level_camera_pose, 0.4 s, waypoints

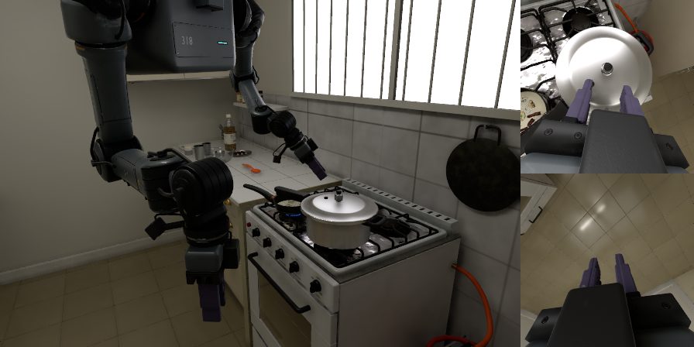R -89 366 456, 0 100 -1, -7 -1 -100, 26. L 191 346 1079, 60 80 -4, -7 0 -100, 45. Base. Camera 607, -1 30 95, 100 4 0
R478592364500600499493499400026 L548587520560580496493500400045 B500500500

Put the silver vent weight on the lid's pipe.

done
